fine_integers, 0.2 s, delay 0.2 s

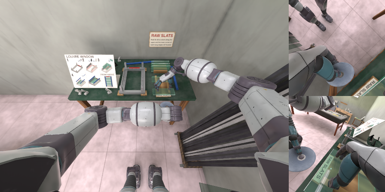R 685 -173 49, -20 0 -98, -11 99 2, 90, tips 24 1 153, 33 111 155, 10 111 152. L 491 -186 3, 84 -22 -50, 48 -14 86, 0, tips 23 -47 153, 32 -65 154, 11 -64 153. Base. Head 0 54. Camera 112 2 727, 58 0 -81, 0 -100 0
68473,-17303,4872,1700,-29359,-163,8952,2395,113,15259,3348,11130,15473,1021,11080,15235,49055,-18555,319,17532,13301,7833,0,2251,-4679,15256,3228,-6526,15438,1093,-6415,15273,0,0,0,16,9507

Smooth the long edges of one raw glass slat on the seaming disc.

68034,-17612,2279,1709,-29131,-379,8630,2134,562,15362,3344,11154,15471,935,11175,15449,50525,-18987,245,19332,14075,6152,0,2652,-7580,14056,3002,-5191,14845,775,-5183,14617,1,9,-1,16,9505
